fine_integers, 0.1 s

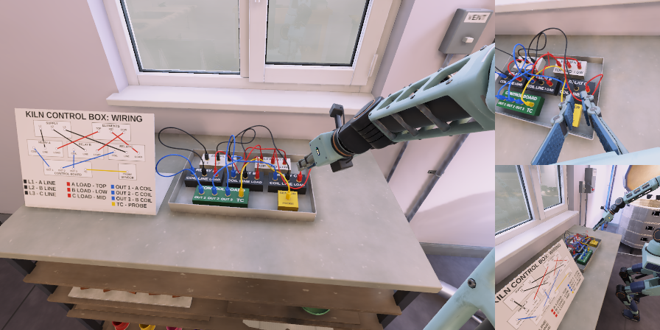R 543 22 160, 56 25 -79, 41 -91 0, 17. Base. Camera 5 143 588, 77 6 -63, 8 -100 0
54298,2188,16041,-27866,-6001,-9527,1699,0,0,0

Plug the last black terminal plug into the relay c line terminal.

53916,751,18941,-28367,-6101,-8399,1700,-4,13,-1
